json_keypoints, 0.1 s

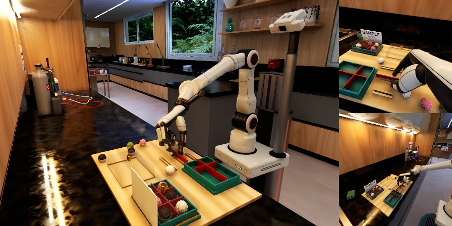R 624 195 44, 4 48 -87, 100 -1 4, 3, tips 21 49 176, 23 84 178, 9 62 106, -14 57 94, -30 56 84. Camera 1005 894 425, -43 -86 -27, -89 45 0
{"arm": {"points": [619.8, 136.6, 148.4, 612.5, 194.8, 43.1, 635.6, 194.7, 44.0], "thumb": [21.5, 48.6, 176.3], "index": [22.8, 84.2, 178.3], "middle": [9.0, 61.7, 105.8], "ring": [-13.7, 57.0, 94.1], "little": [-30.4, 55.5, 84.4]}}

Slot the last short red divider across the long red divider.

{"arm": {"points": [619.4, 137.1, 144.9, 612.3, 195.2, 39.5, 635.2, 195.1, 40.4], "thumb": [21.5, 48.8, 176.3], "index": [23.0, 84.0, 178.3], "middle": [8.6, 61.7, 105.0], "ring": [-13.8, 57.4, 93.3], "little": [-30.1, 55.6, 84.3]}}
